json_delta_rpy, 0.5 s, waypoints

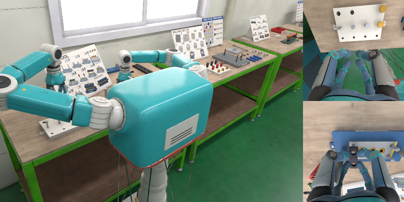R 459 -132 89, 0 0 -100, 71 70 0, 22, tips 0 -17 122, 19 0 122, 0 19 122, -18 0 122. L 401 292 215, 1 0 -100, 65 -76 0, 19, tips 0 16 123, 16 0 123, 0 -16 123, -16 0 123. Base. Camera -568 603 801, 62 -58 -53, -65 -75 7

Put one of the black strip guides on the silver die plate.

{"right": {"position": {"x": 0.1, "y": 0.0, "z": -10.5}, "rotation": {"roll": 0.4, "pitch": -0.3, "yaw": 0.0}, "grip": 0.06, "thumb": {"thumb_x": 0.0, "thumb_y": 20.5, "thumb_z": -12.4}, "index": {"index_x": -30.0, "index_y": 4.0, "index_z": -19.0}, "middle": {"middle_x": 0.0, "middle_y": -27.9, "middle_z": -18.4}, "ring": {"ring_x": 28.0, "ring_y": 4.0, "ring_z": -18.0}}, "left": {"position": {"x": -0.1, "y": -0.1, "z": 0.1}, "grip": 0.14, "thumb": {"thumb_x": 0.0, "thumb_y": -0.8, "thumb_z": 0.0}, "index": {"index_x": 0.0, "index_y": 0.0, "index_z": -0.1}, "middle": {"middle_x": 0.0, "middle_y": 0.1, "middle_z": 0.0}, "ring": {"ring_x": -0.1, "ring_y": 0.0, "ring_z": 0.0}}}
